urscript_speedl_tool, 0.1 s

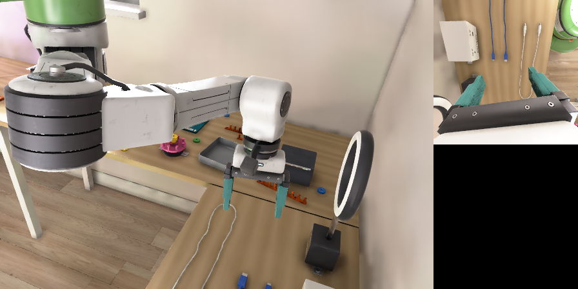R 107 463 485, 0 99 -17, -99 3 17, 94. Base. Camera 684, 4 55 84, 100 -7 0

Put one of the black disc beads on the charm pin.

speedl(in_tool([-0.223, -0.071, -0.006, 0.11, 0.19, -0.56]), a=5)
rq_move(0)
set_base([0.000, 0.000, 0.00])
